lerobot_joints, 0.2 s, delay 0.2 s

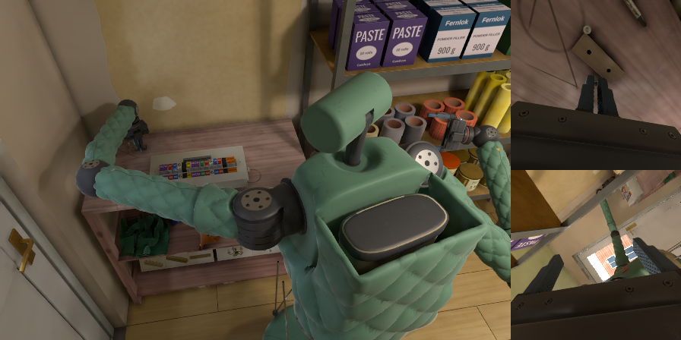R joints -48 29 68 134 -30 77 -133, 281 -516 272, 50 86 5, -31 23 -92, 110. L joints 83 49 -94 70 88 -79 38, 925 487 32, 0 1 -100, 28 -96 0, 8. Torso joints 695. Base. Camera -461 454 1139, 66 -26 -71, -38 -92 -2
{"right_j1.pos": -47.6, "right_j2.pos": 28.7, "right_j3.pos": 68.1, "right_j4.pos": 133.5, "right_j5.pos": -30.1, "right_j6.pos": 76.6, "right_j7.pos": -132.7, "right_grip.pos": 100, "left_j1.pos": 82.7, "left_j2.pos": 49.3, "left_j3.pos": -93.7, "left_j4.pos": 70.1, "left_j5.pos": 88.1, "left_j6.pos": -79.3, "left_j7.pos": 37.6, "left_grip.pos": 7, "t1.pos": 695.4, "forward.pos": 0.0, "left.pos": 0.0, "turn_left.pos": 0.0}

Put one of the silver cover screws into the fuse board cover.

{"right_j1.pos": -47.5, "right_j2.pos": 28.7, "right_j3.pos": 68.0, "right_j4.pos": 133.5, "right_j5.pos": -30.1, "right_j6.pos": 76.5, "right_j7.pos": -132.7, "right_grip.pos": 100, "left_j1.pos": 83.4, "left_j2.pos": 49.6, "left_j3.pos": -93.3, "left_j4.pos": 70.7, "left_j5.pos": 88.2, "left_j6.pos": -80.4, "left_j7.pos": 37.8, "left_grip.pos": 0, "t1.pos": 695.4, "forward.pos": 0.0, "left.pos": 0.0, "turn_left.pos": 0.0}
